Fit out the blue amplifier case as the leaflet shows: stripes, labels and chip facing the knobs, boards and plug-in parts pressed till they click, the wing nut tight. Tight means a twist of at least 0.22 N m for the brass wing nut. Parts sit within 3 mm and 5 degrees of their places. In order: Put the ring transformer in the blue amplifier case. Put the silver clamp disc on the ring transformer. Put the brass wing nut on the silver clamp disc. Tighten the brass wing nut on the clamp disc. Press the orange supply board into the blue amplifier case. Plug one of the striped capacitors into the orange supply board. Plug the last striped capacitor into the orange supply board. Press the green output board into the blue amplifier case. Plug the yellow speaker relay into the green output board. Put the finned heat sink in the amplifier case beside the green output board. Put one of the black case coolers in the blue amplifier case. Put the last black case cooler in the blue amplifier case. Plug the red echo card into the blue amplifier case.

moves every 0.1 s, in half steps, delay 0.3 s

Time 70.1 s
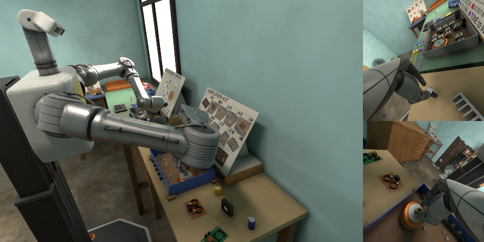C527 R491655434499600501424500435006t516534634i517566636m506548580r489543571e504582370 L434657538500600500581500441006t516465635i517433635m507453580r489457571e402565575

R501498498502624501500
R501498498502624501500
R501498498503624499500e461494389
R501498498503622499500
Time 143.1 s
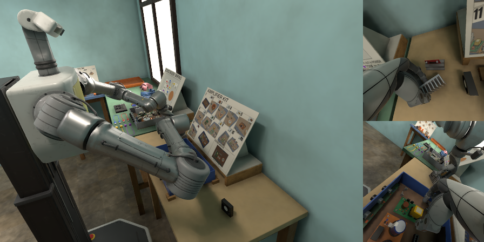C527 R477655475501600500466500594036t513514634i516586635m507548577r489543570e496603364 L465661536484595474450469419026t515472635i526429636m507430636r489456571e381600571

R557498404502494496500 Lt503471489i498515494r500500497
R556500405500494496500 Lt503472490i498517494m499516494r500500497
R556500405499492497500 L498492499t502472490m498516493r500500497
R556498405501492498500 L498482499t502472490r500499497
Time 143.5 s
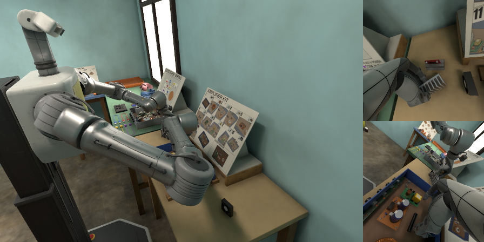C527 R486649458503600502461500592048t511506634i516595635m507547580r489543571e496593348 L465661536484595474450469419021t516468633i525431636m507431635r489456568e381600571

R556500405502494496500 L498458499t502471489r500499497
R556500405500494496500 L499428497t502471489r500499497
R556498405500494496500 L500414491500506500500t502471489r500499497
R556500405499494497500e479462458 L502418479500520500500t502472489e520456513
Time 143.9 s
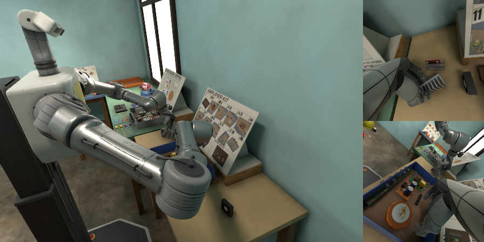C527 R499649439506600503457500590048t511506634i516595635m507547580r489543571e493582331 L465659536484595474450469419021t516468634i526432635m506431635r489456565e381599571

R556500405501492498500e480468465 L504438457499544502500t502472489r500499498
R555498407502492496500e480474469 L506464437499574502500t502472489r500499499
R555498407500494496500 L508484425500594500500t502472489m500515493
R556500405500494496500 L507492418500602500500t502472490
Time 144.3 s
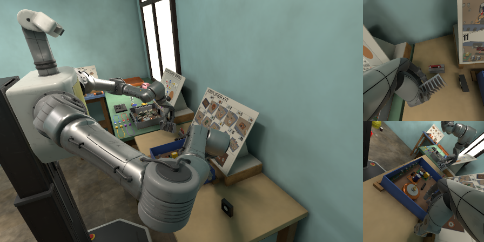C527 R511650419508600505453500588048t511506634i516595635m507547580r489543571e487574319 L465644534483595475445470422020t516468634i526432635m506431635r489454561e383592574

R550510418500494496500 L505496412498604499500t502472490
R537530438501494498500 L505498412497602501500t502472490
R520532461 L502498413497602501500t501472489
R508516484 L503498411498602499500t501472489
